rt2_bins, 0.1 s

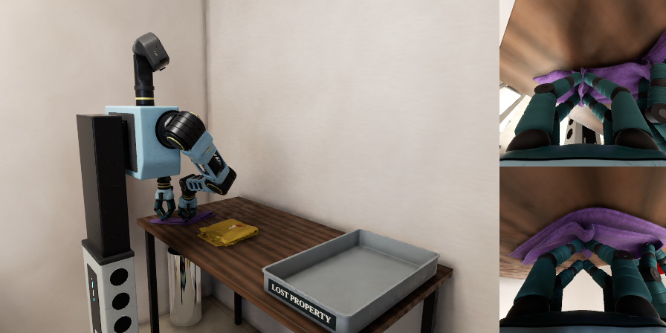R 339 260 34, 21 52 -83, -90 43 5, 0, tips 18 -6 132, 19 10 132, -19 6 132, -19 -6 132. L 259 323 30, 0 0 -100, 64 -77 0, 0, tips 18 9 132, 19 -8 132, -19 -10 132, -19 6 132. Base. Camera -429 -1134 562, 63 76 -18, 77 -64 0

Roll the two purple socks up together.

0 127 128 128 128 127 130 210 128 122 128 128 134 129 128 135 129 128 121 129 126 129 128 128 128 128 255 128 128 128 128 128 128 128 128 128 128 128 128 128 128 128
